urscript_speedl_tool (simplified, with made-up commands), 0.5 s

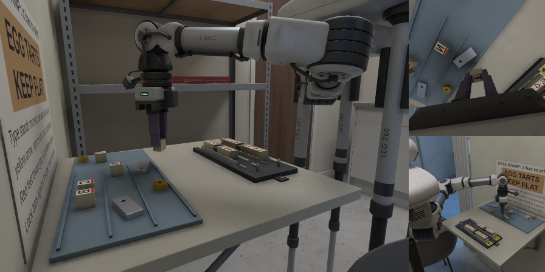R -109 117 555, -1 100 0, 27 1 96, 25. Base. Camera 194, 0 20 98, 100 2 0

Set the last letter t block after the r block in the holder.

speedl(in_tool([-0.154, 0.043, 0.000, 0.01, -0.02, -1.98]), a=5)
rq_move(216)
set_base([0.000, 0.000, 0.000])
